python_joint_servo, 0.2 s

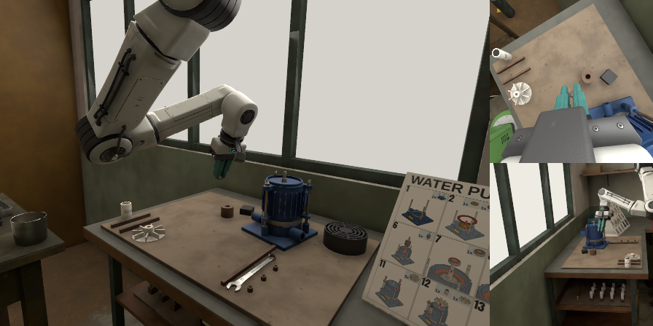R joints -125 46 102 134 -18 -111 -82, 537 279 176, 1 48 -88, 100 -3 0, 11. Torso joints 567. Base. Camera 114 -444 378, 57 80 -20, 82 -58 4
arm.servo_j([-2.178, 0.796, 1.786, 2.341, -0.317, -1.945, -1.439])
arm.gripper.move(0.011)
torso.move(0.567)
base.move(0.000, 0.000, 0.000)

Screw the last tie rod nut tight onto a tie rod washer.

arm.servo_j([-1.949, 0.863, 1.721, 2.308, -0.394, -2.012, -1.617])
arm.gripper.move(0.000)
torso.move(0.568)
